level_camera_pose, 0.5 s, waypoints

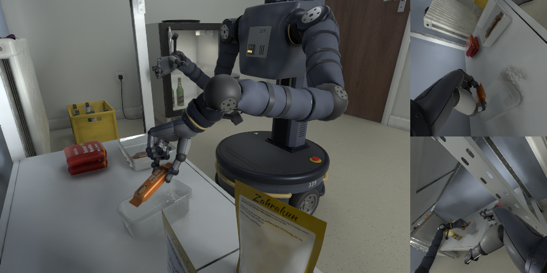R -129 110 1024, 48 11 -87, -88 3 -48, 96, tips 15 -12 123, 21 106 124, 4 106 125, -13 107 122, -28 104 102. L -100 283 492, -32 88 -35, 74 0 -67, 17, tips 15 -25 124, 16 -70 126, 6 -45 64, -10 -42 56, -22 -42 51. Camera 781, -1 37 93, 100 2 0
R468528506548511413412503452096t500500500i500500500m500500500r500500500l500500500 L475571373468588465574500433017t500500500i500500500m500500500r500500500l500500500

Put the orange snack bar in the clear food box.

L476571371469589465575500434002t500493499i501507498m500500499l501501501
